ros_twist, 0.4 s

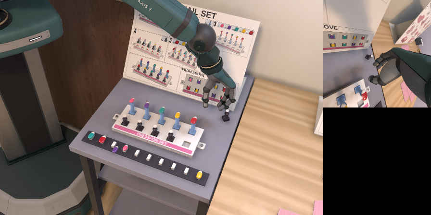R 556 501 84, 8 -31 -95, 37 89 -26, 32, tips 15 23 124, 24 71 125, 7 70 125. Base. Camera 1100 -26 828, -59 37 -72, 51 86 2

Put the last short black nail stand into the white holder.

twist: {linear: {x: 0.003, y: 0.129, z: -0.062}, angular: {x: -0.03, y: -0.17, z: 0.43}}
gripper: {position: 0.032}
thumb: {thumb_x: 0.000, thumb_y: 0.000, thumb_z: 0.000}
index: {index_x: 0.000, index_y: 0.000, index_z: 0.000}
middle: {middle_x: 0.000, middle_y: 0.000, middle_z: 0.000}
cmd_vel: {linear: {x: 0.000, y: 0.000}, angular: {z: 0.000}}
